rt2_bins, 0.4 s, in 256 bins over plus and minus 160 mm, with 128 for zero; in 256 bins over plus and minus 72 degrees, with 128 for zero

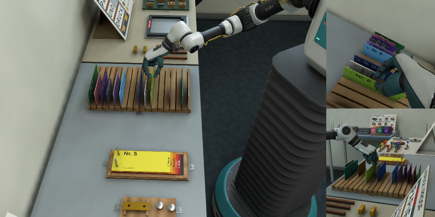R 460 -459 921, 18 19 -96, 87 -49 7, 9, tips 15 35 124, 24 59 125, 6 59 125, -10 40 66, -22 39 59. Base. Camera 903 498 1853, -31 -60 -74, -89 46 0

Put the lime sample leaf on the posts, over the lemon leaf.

0 128 128 124 128 128 128 230 128 128 128 128 128 128 128 128 128 128 128 128 128 128 128 128 128 128
